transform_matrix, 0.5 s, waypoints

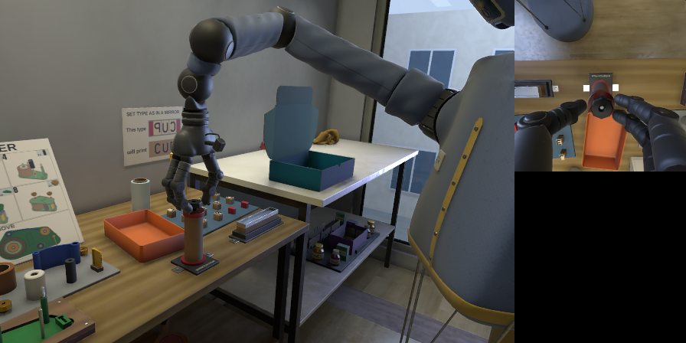R 698 -2 162, 0 0 -100, 54 84 0, 44, tips 0 -34 176, 15 33 178, -15 33 178. Camera 460 765 438, 12 -96 -25, -99 -14 5
matrix: -0.839 0.544 -0.005 0.698 0.544 0.839 0.003 -0.002 0.005 0.000 -1.000 0.162; gripper: 0.044; thumb: 0.000 -0.034 0.176; index: 0.015 0.033 0.178; middle: -0.015 0.033 0.178

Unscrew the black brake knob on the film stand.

matrix: -0.656 0.755 -0.005 0.697 0.755 0.656 0.001 -0.001 0.004 -0.003 -1.000 0.162; gripper: 0.031; thumb: 0.000 -0.026 0.177; index: 0.015 0.023 0.178; middle: -0.015 0.028 0.178
